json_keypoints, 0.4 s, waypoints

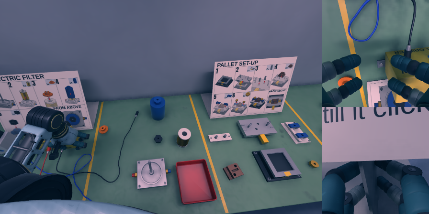R 102 -747 309, 7 -100 -2, -85 -5 -52, 0, tips 19 -9 130, 19 4 131, -19 7 131, -19 -5 131. L 258 441 90, 2 13 -99, -31 94 12, 34, tips 19 26 110, 19 -25 110, -19 -26 110, -19 25 110. Base. Camera 121 19 664, 60 17 -78, 28 -96 0
{"right": {"points": [94.0, -627.7, 310.8, 110.7, -746.9, 313.7, 93.6, -747.9, 303.3], "thumb": [18.8, -8.5, 130.2], "index": [18.6, 4.2, 130.6], "middle": [-18.6, 7.3, 130.6], "ring": [-18.6, -5.2, 130.7]}, "left": {"points": [255.7, 425.3, 208.8, 249.9, 466.9, 93.2, 266.5, 415.5, 86.7], "thumb": [18.6, 25.6, 109.9], "index": [18.6, -24.9, 110.1], "middle": [-18.6, -25.6, 110.1], "ring": [-18.6, 24.9, 109.9]}, "base": [0.0, 0.0, 0.000]}

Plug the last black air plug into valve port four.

{"right": {"points": [95.2, -627.1, 311.2, 111.8, -746.3, 314.9, 94.8, -747.3, 304.3], "thumb": [18.9, 14.5, 116.6], "index": [17.6, -21.8, 113.6], "middle": [-18.6, -26.0, 107.5], "ring": [-19.6, 23.8, 109.7]}, "left": {"points": [383.2, 327.7, 208.0, 407.5, 364.4, 93.0, 418.7, 310.7, 91.3], "thumb": [18.6, 26.2, 110.1], "index": [18.6, -25.5, 110.4], "middle": [-18.6, -26.3, 110.4], "ring": [-18.6, 25.5, 110.2]}, "base": [-0.1, 0.0, 0.000]}
